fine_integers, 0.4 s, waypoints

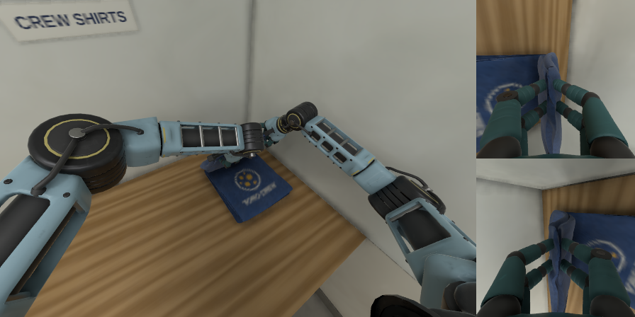R 668 -192 227, 60 29 -75, -67 -33 -67, 4, tips 18 -7 129, 19 13 129, -19 12 128, -19 -8 128. L 587 -24 227, 60 30 -75, 67 33 67, 4, tips 20 2 129, 19 -18 130, -19 -14 129, -19 6 128. Base. Camera 135 -13 656, 69 -10 -71, -14 -99 0
66810,-19240,22652,-21030,13113,-5022,421,1815,-704,12877,1857,1337,12915,-1857,1157,12850,-1857,-844,12815,58693,-2394,22689,13890,22308,8532,372,1972,221,12891,1857,-1771,13011,-1857,-1362,12891,-1857,575,12769,0,0,0

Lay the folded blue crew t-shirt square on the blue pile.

58678,-23178,13812,-21954,13753,-4255,0,1866,1139,11830,1857,-1412,11354,-1857,-1450,11344,-1857,1572,11277,50470,-6515,13757,14430,23121,7276,0,1844,-1666,11718,1857,1327,11371,-1857,1257,11444,-1857,-1732,11260,8,-11,-5
